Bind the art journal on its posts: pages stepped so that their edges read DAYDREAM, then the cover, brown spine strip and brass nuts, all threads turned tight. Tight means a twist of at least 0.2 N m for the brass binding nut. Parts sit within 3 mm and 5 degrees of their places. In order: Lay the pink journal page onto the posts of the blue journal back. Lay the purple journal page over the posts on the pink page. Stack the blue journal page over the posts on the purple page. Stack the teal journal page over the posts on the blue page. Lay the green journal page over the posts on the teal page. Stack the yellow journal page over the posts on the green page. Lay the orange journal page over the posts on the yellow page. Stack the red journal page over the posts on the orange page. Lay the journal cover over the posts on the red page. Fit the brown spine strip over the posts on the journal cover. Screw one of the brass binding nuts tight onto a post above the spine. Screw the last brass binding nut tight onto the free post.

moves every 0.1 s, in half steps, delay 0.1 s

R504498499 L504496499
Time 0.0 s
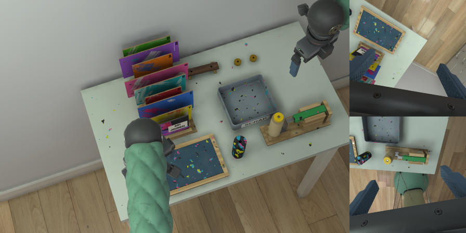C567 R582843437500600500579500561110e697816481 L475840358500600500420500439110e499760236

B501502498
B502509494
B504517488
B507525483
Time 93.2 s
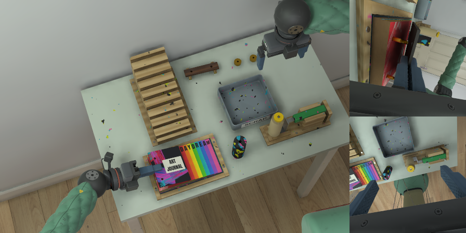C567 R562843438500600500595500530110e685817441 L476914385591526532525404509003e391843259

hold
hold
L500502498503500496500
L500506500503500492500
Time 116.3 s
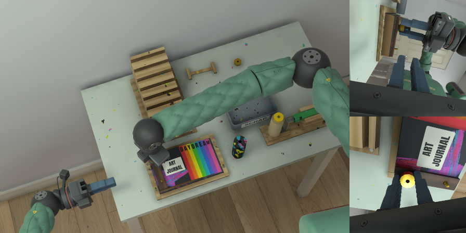C567 R471917392501600500553500415023e588857438 L442909373594500533500400500012e394844245

R502500498502610500500
R502500498502610502500
R502500498502612502500
R504500499502612500500
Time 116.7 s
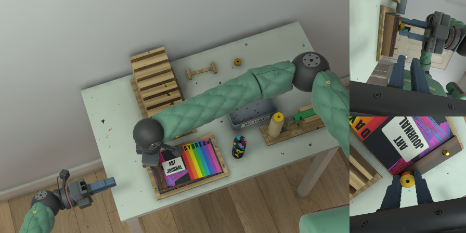C567 R471917392500600500472500404023e589861438 L442909373594500533500400500012e394844245

R504500499500610500500
R504500499500610500500e493538489
R504500499502612500500
R504500499502610500500
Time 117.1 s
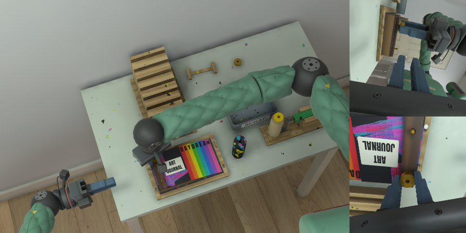C567 R471917392500600500411500455023e589868437 L442909373594500533500400500012e394844245

R502500498500612500500
R502500498500612500500
R502500498500612500500
R504500499500604500500
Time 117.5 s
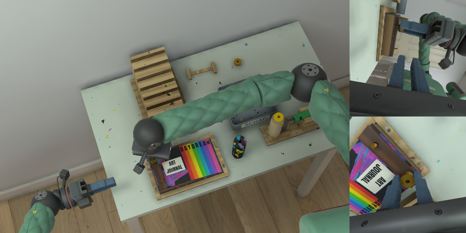C567 R471917392501600500407500537023e589874435 L442909373594500533500400500012e394844245

R504500499502564500500
hold
R502500498500504500500
hold
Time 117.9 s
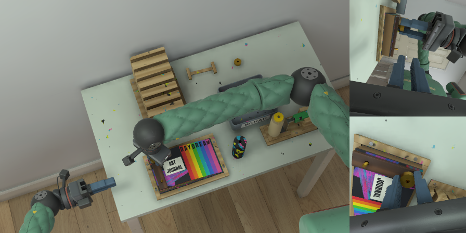C567 R471917392501600500422500562023e589877434 L442909373594500533500400500012e394844245

R502500498500500500510
hold
hold
hold
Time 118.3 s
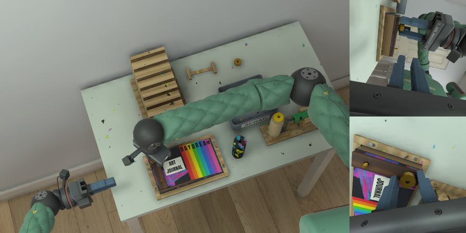C567 R471917392501600500422501562033e589877434 L442909373594500533500400500012e394844245

R504496499500492500500
R504494499500454500500
R502494498500412500500
R500496498500392502500
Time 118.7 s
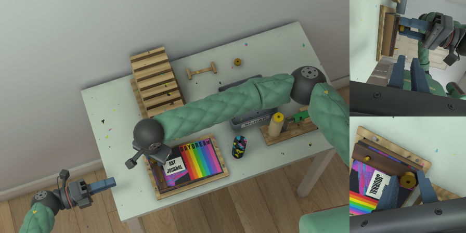C567 R471917392501600500405501532033e589873435 L442909373594500533500400500012e394844245

R500498498500390500500e492478503
R502496498500388500500
R502496498500388500500
R504496499500390500500
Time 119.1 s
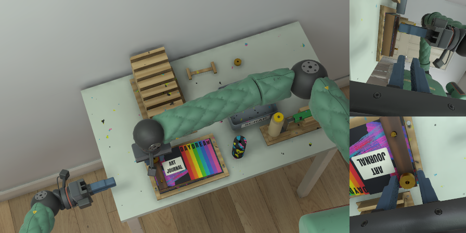C567 R471917392501600501413501451033e589867437 L442909373594500533500400500012e394844245

R502496498498390500500
R502496500500388500500
R502496498500388500500
R502496498500390500500
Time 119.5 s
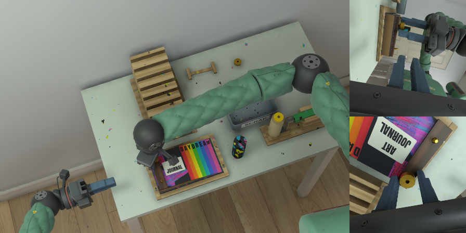C567 R471917392500600501477501403033e589861438 L442909373594500533500400500012e394844245

R502496498500388500500
R502496498498390500500
R502496498498388500500
R502496500500390500500
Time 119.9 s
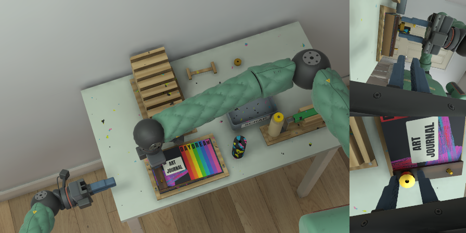C567 R471917392500600500557500418033e588856439 L442909373594500533500400500012e394844245

R502496498500388500500
R502496498500390500500
R502496498500388500500
R502496498500388500500e492496497
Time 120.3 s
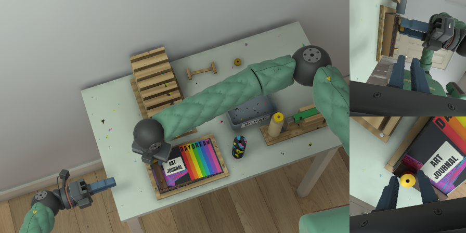C567 R471917392500600501599500488033e588852439 L442909373594500533500400500012e394844245

R502496498500392500500
R502496498500390498500
R502496498500388498500
R502496498500390500500
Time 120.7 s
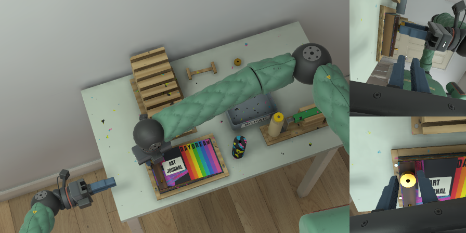C567 R471917392501600501576499565033e587849439 L442909373594500533500400500012e394844245

R504496501498390500500
R504496501498388500500
R502498498500394500500
R502498498500434500500
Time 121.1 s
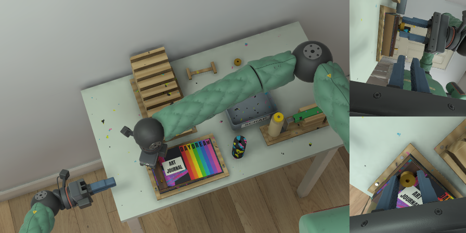C567 R471917392500600500505500600033e588847439 L442909373594500533500400500012e394844245

R502496498500476500500
hold
R502496498502502500467
hold
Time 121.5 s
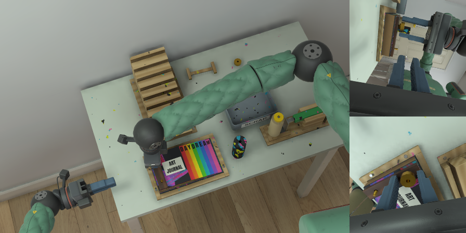C567 R471916392500600501494499600033e587847439 L442909373594500533500400500012e394844245

R502496498500500500500
hold
R502498498500508500500
R502498498500546500500
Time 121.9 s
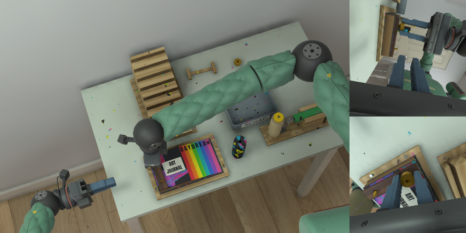C567 R471916392501600501497499600023e587846439 L442909373594500533500400500012e394844245

R502498498500588502500
R502498498500606502500
R502498498500610500500
R502498498500610500500e495526495
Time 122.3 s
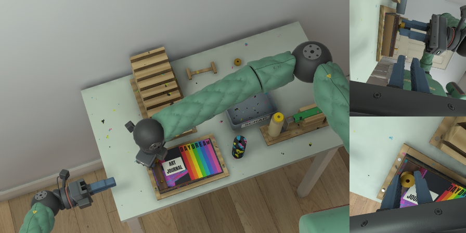C567 R471916392501600500565499576023e587848439 L442909373594500533500400500012e394844245

R502498498500608502500
R502498498502610502500
R502498498502610500500
R502498498500610502500
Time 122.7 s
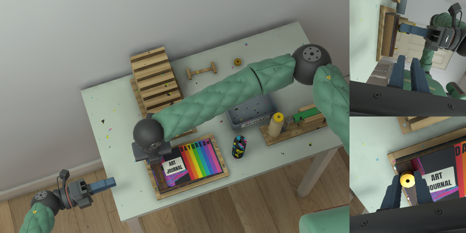C567 R471916392501600500600499503023e588852439 L442909373594500533500400500012e394844245

R502498498502610502500
R502498498502614500500
R502498498500612500500
R502498498502610502500
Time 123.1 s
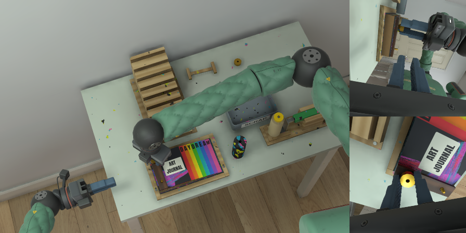C567 R471917392501600500569499428023e588855439 L442909373594500533500400500012e394844245

R502498498502610502500e495530493
R502500498500610500500
R502498500502610500500
R502498500502610500500
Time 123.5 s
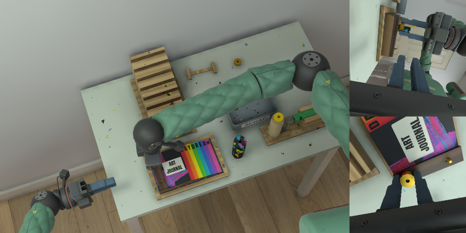C567 R471917392500600500493500400023e589860438 L442909373594500533500400500012e394844245

R502498498502612500500
R502498498502610500500
R502498498502610500500
R502498498502608500500
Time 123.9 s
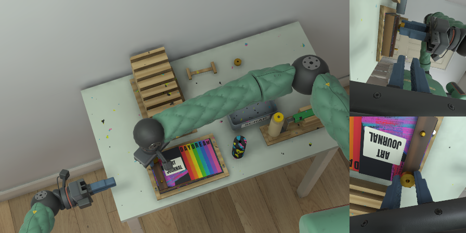C567 R471917392500600500421500439023e589865437 L442909373594500533500400500012e394844245

R502500498502610500500e493536489
R502500498502610500500
R502500498500612500500
R502500498500610500500
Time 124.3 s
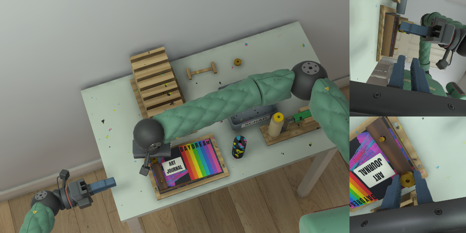C567 R471917392500600500402500518023e589872436 L442909373594500533500400500012e394844245

R502500498500602500500
R502498498500564500500
R502498498500524500500
hold
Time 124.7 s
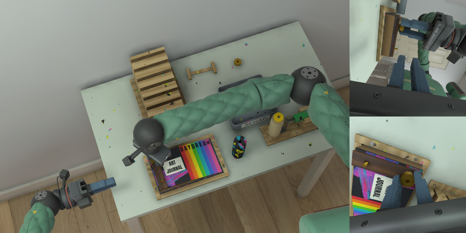C567 R471917392500600500422500562023e589876434 L442909373594500533500400500012e394844245

hold
R502498498500498500510
hold
hold
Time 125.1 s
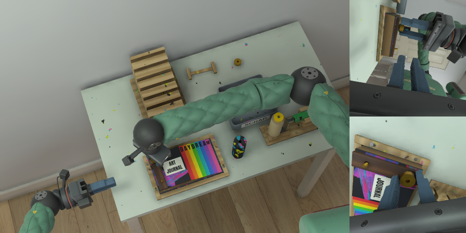C567 R471917392501600500421500562033e589876434 L442909373594500533500400500012e394844245

hold
R502496498502492500500
R502496498500454500500
R502498498500412500500
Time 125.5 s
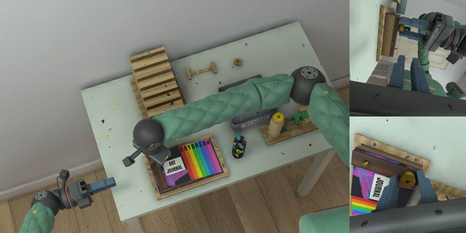C567 R471917392501600500413500549033e589874435 L442909373594500533500400500012e394844245

R502498500500394500500
R504496499500390500500
R502496498500388500500
R502496500500388500500
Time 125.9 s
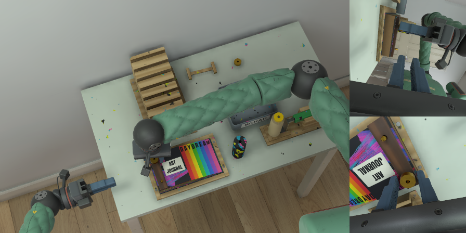C567 R471917392501600501404501471033e589867437 L442909373594500533500400500012e394844245

R502496498498390500500
R502496498498388500500e492486499
R502496498500390500500
R502496498500388500500
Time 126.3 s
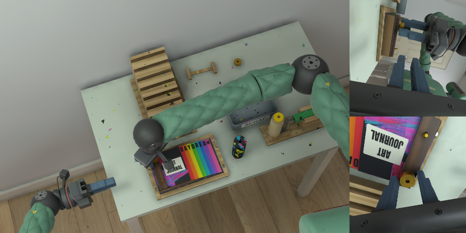C567 R471917392500600500458501409033e589862438 L442909373594500533500400500012e394844245

R502496498500388500500
R502496500500388500500
R502496498500388500500
R504496499498390500500
